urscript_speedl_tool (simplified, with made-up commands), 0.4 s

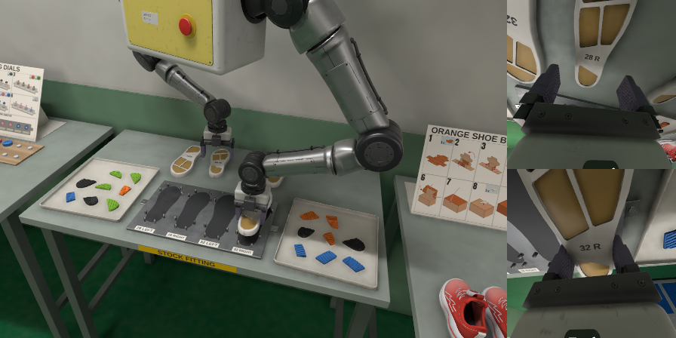R 26 703 801, -1 100 0, 98 1 -22, 61. L -102 696 1137, 0 100 0, 100 0 -4, 94. Base. Camera 767, 3 55 83, 100 -5 0

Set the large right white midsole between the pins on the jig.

right: speedl(in_tool([-0.001, 0.001, 0.046, 0.00, 0.00, 0.00]), a=5)
right: rq_move(132)
left: speedl(in_tool([-0.003, -0.009, 0.066, 0.00, 0.00, 0.02]), a=5)
left: rq_move(0)
set_base([0.000, 0.000, 0.000])
